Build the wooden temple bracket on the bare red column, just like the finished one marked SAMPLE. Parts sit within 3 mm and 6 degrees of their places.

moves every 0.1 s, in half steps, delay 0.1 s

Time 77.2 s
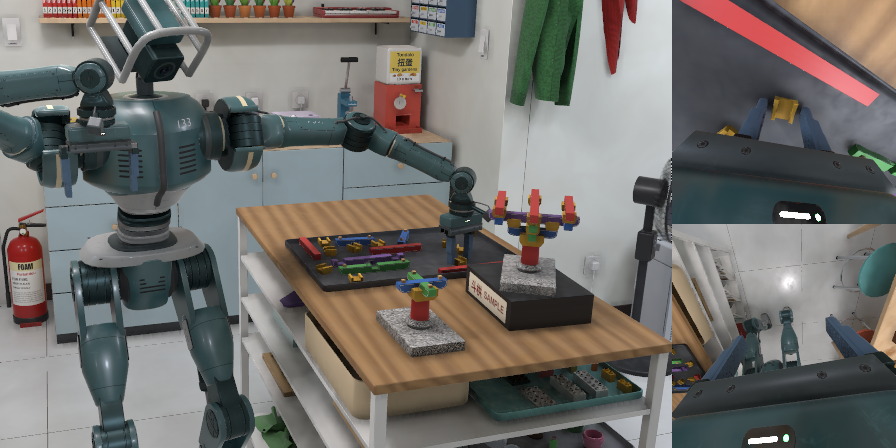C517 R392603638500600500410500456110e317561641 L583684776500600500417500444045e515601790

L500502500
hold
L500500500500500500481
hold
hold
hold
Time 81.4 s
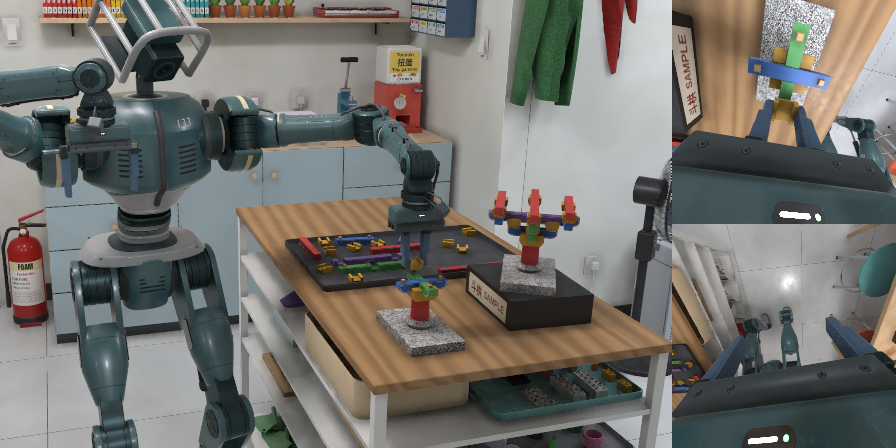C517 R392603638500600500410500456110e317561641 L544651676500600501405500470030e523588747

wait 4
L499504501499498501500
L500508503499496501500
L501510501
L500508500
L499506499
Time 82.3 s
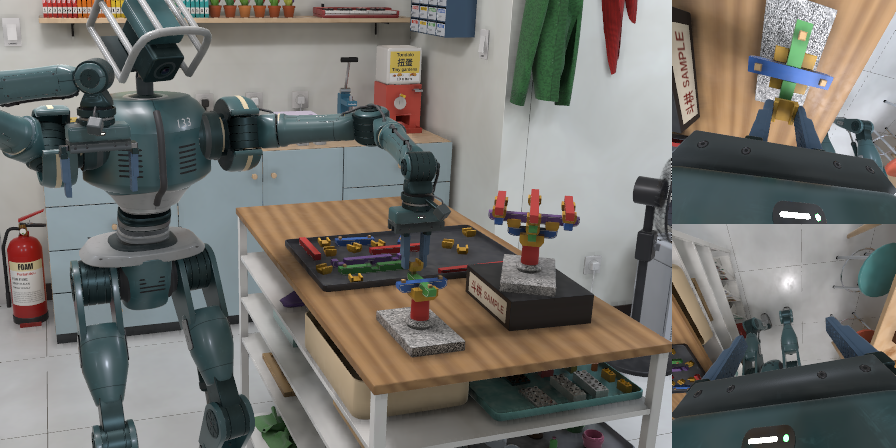C517 R392603638500600500410500456110e317561641 L544652677500600500405500468030e523589748

L500506500
L500508500
L500508500
L500506500
L501502499
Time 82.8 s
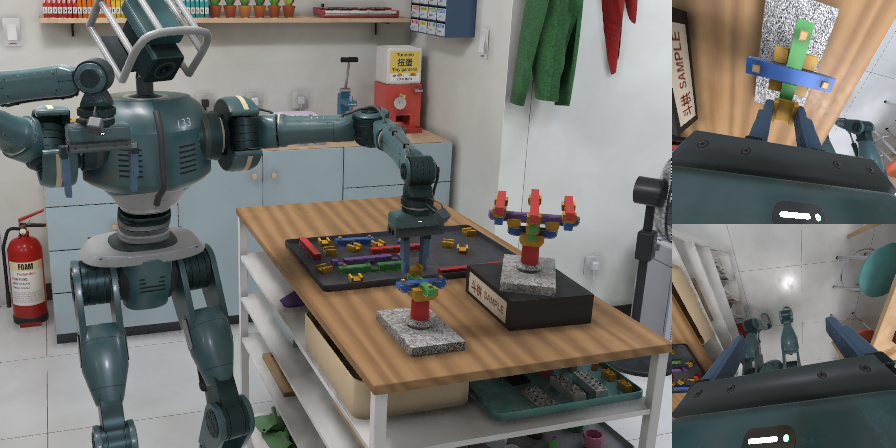C517 R392603638500600500410500456110e317561641 L544654677500600500405500468030e523589748

hold
hold
hold
L500502500500500500510
hold
hold
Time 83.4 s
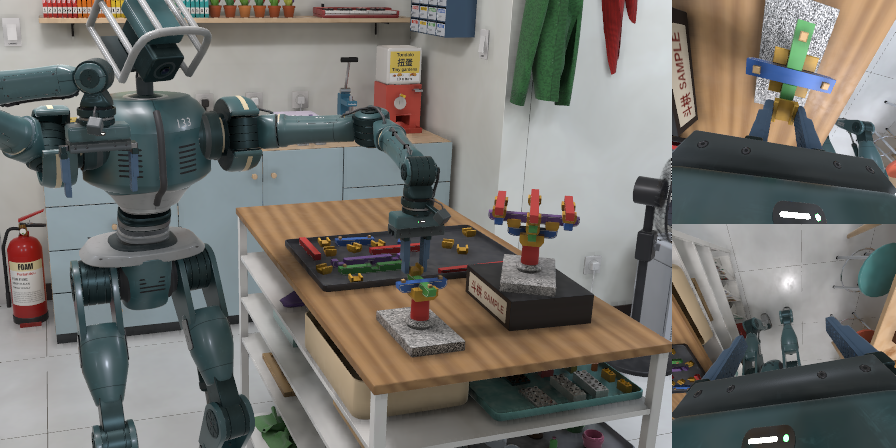C517 R392603638500600500410500456110e317561641 L544655677500600500405500468032e523589748

hold
L500492500
L500480500
L501468510
L505460526500496500500
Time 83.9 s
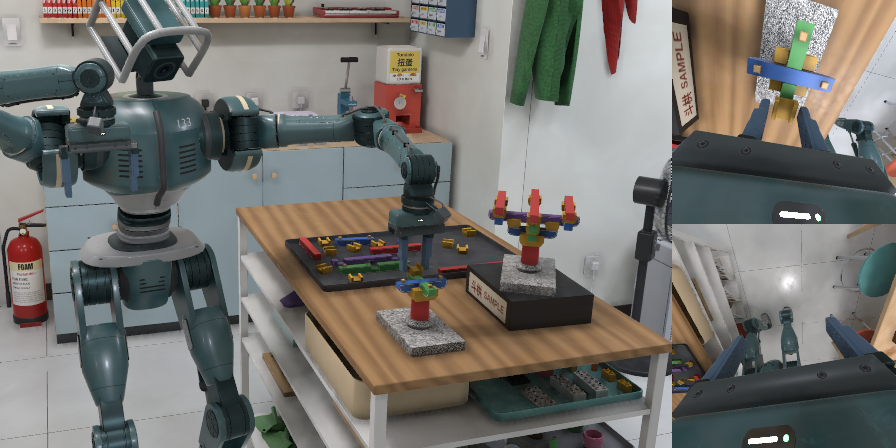C517 R392603638500600500410500456110e317561641 L544653677500600500405500468040e523589748

L513468551500492500505
L523488578500486500500
L528508595501482501500
L527516599501480501500
L527520599500478500500
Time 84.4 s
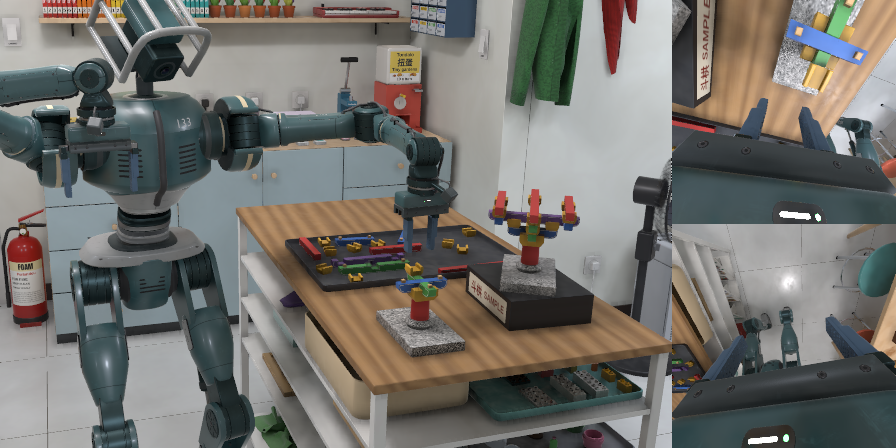C517 R392603638500600500410500456110e317561641 L549647693500600500409500459045e523590763

L528520601500478500500
L528522601500480500500
L527522599500480500500
L528520598500480500500
L527520599501480501500e471524556
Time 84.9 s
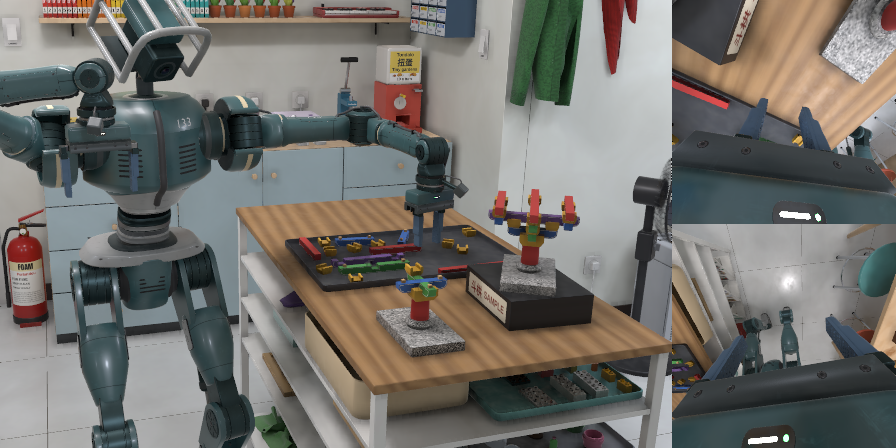C517 R392603638500600500410500456110e317561641 L556653721500600500419499441045e518596785

L528522601503480500500e469526552
L528522601501480499500e469524549
L527522599500480500500e470522543
L527522599500478500500e474516536
L529520600500478500500e473514532
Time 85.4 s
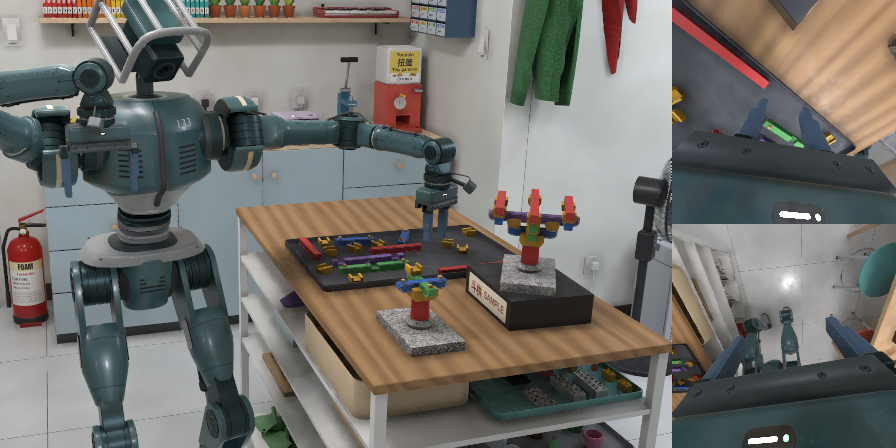C517 R392603638500600500410500456110e317561641 L564659749499600500432499427045e509603800

L528520601501480499500
L527522599501480499500
L527522599500480500500
L528520598500480500500
L528520601501478499500
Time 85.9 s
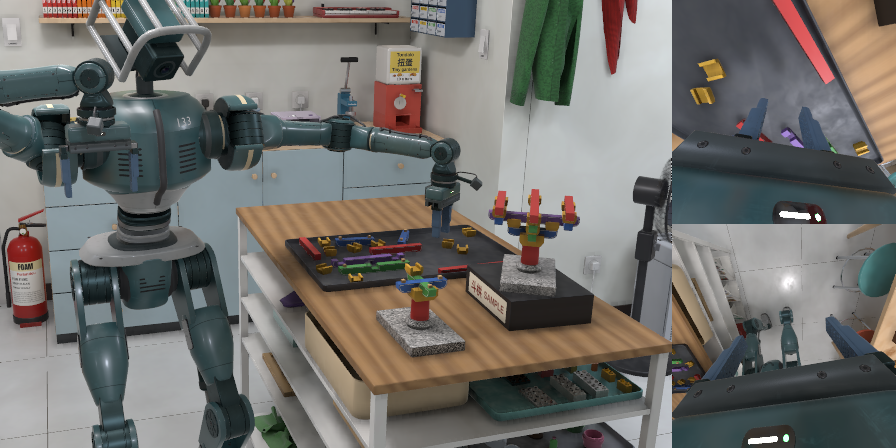C517 R392603638500600500410500456110e317561641 L571665777500600499448499415045e503606807

L528522601501478499500
L528524598501480499500
L527528588500482500500
L523534575500484500500e523510469
L517532553501490499500
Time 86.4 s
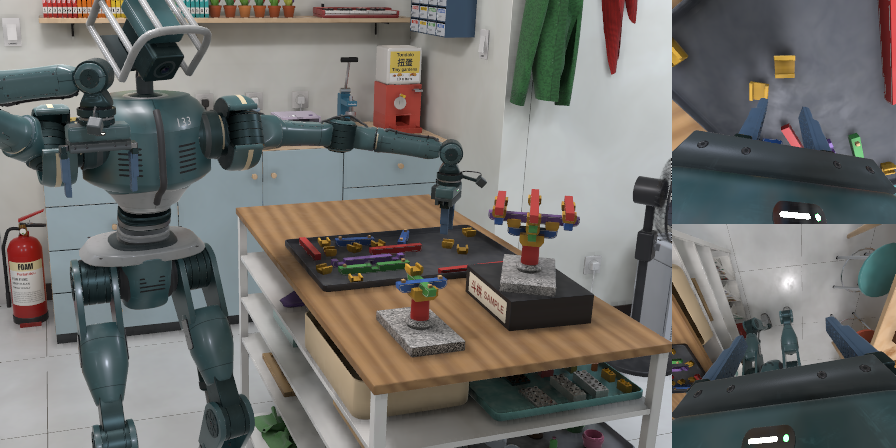C517 R392603638501600500410500456110e317561641 L579671804499600499466499406045e505606805

L509526527501494499500
L504516510
L503508503
hold
hold
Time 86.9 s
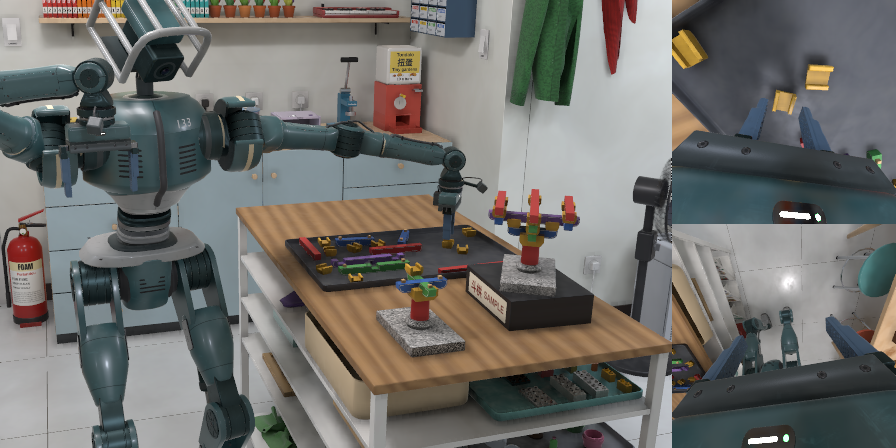C517 R392603638501600500410500456110e317561641 L581677812500600500471500404045e509608800

hold
hold
L499506499
L499514499500500497500
L499520499
L500524500
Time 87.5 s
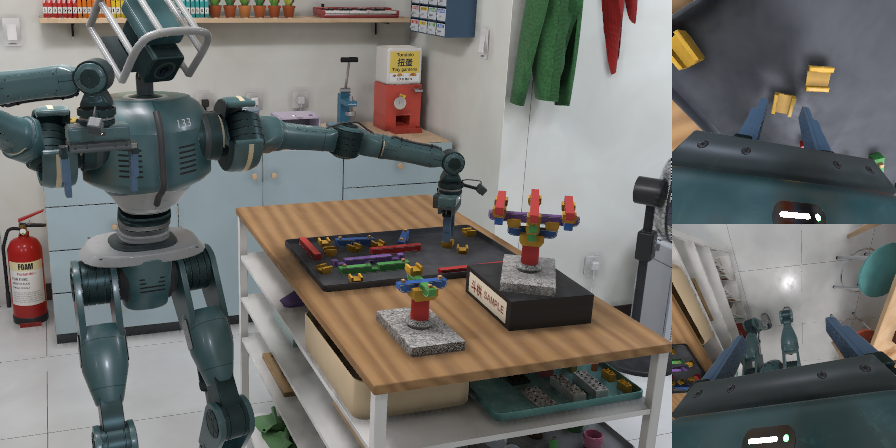C517 R392603638500600500410500456110e317561641 L581680812501600500471500404045e508608800

L501522499
L501514501
L501506501
L500502500
hold
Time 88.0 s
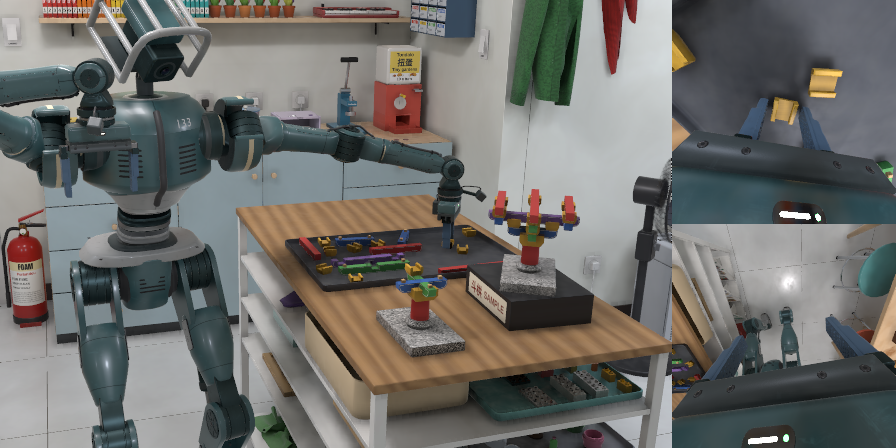C517 R392603638500600500410500456110e317561641 L581684812501600500471500404045e509610799

L500500500500500500481
hold
hold
hold
hold
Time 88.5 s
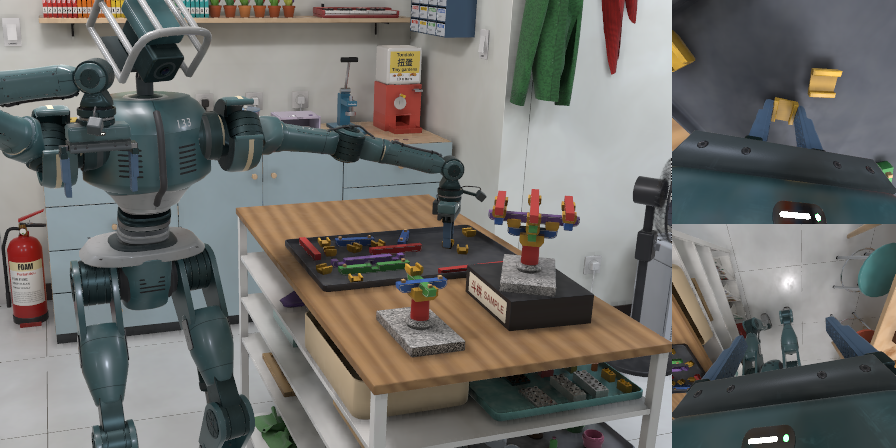C517 R392603638500600500410500456110e317561641 L581684812501600500471500404030e509610799

hold
L500500500500500500495
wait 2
L500488500
L499474496
L495458480500498500500
L492448457500496500500
L487448432500492500500
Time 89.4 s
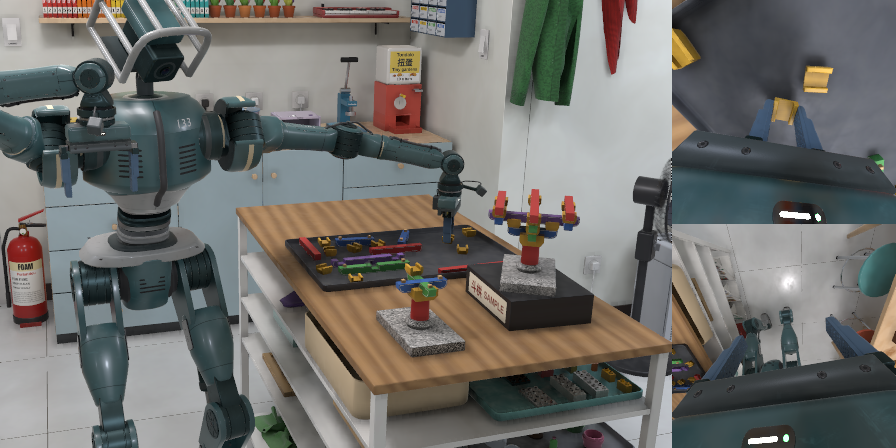C517 R392603638500600500410500456110e317561641 L581678810501600500472500404030e507608802

L485458412499488501500
L483466405499488501500
L483470399499488501500
L483472399499488501500
L482474401500488503500
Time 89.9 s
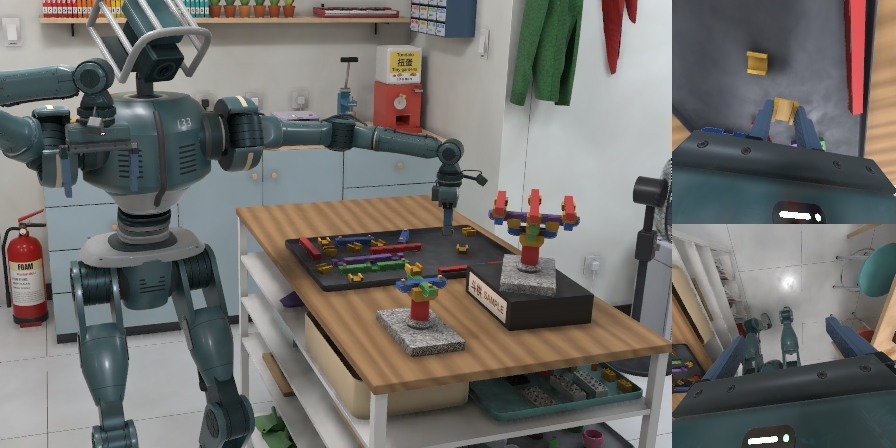C517 R392603638500600500410500456110e317561641 L577667786502600500481500402030e504605806

L485474401499488501500e520494478
L485472401500488500500e522496474
L483472402500486500500
L482472401499486501500
L482472401499488501500
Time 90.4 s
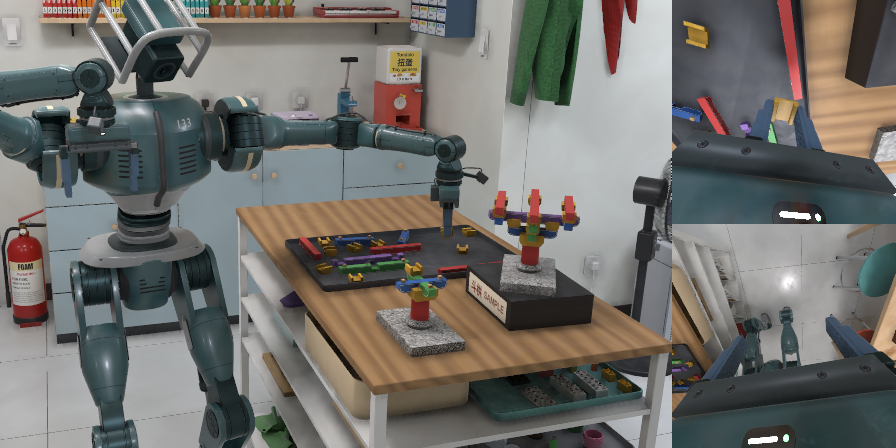C517 R392603638500600500410500456110e317561641 L572659759501600500494501400030e509602800

L485472401501488501500
L485474401500488500500
L483474399499488501500
L482474401499488501500
L485474401500488500500
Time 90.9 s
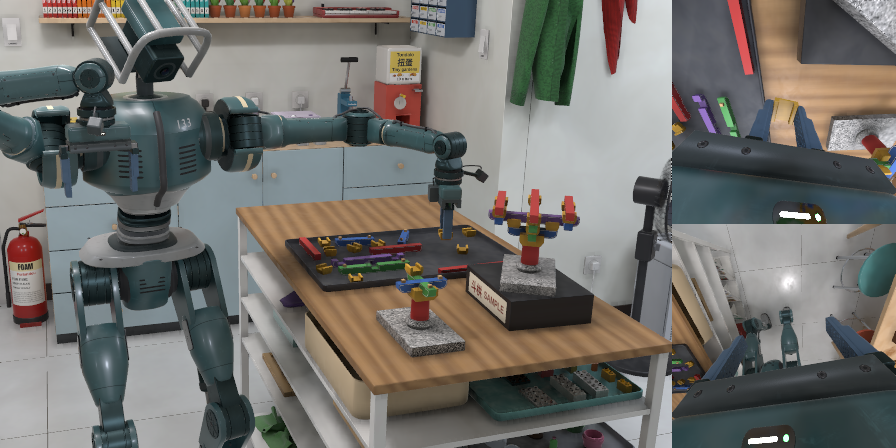C517 R392603638500600500410500456110e317561641 L568651731500600500506500400030e517597786

L485476401500488500500e520472428
L483480399500488500500e517470425
L483482399500486500500
L482488398500486500500
L483492396499488499500
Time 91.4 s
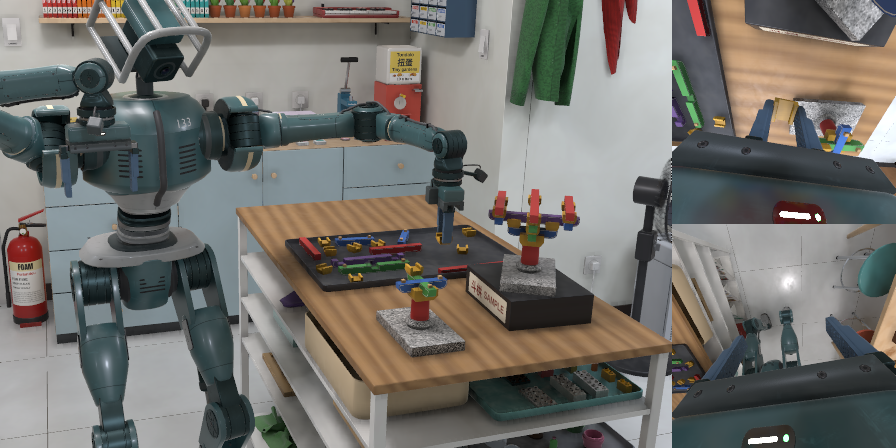C517 R392603638500600500410500456110e317561641 L563645703500600501518501402030e523590765

L482496398499488499500
L483504402499488501500
L485512409499490501500e487492409
L490520432499494499500e488500430
L495524460499496499500
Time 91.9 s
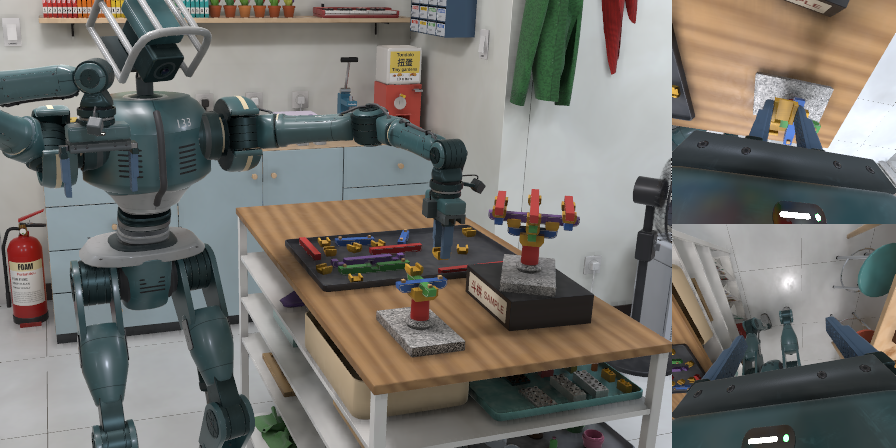C517 R392603638500600500410500456110e317561641 L558646675499600501529501404030e522587740

L499524484
L499518496
L500508500
hold
hold
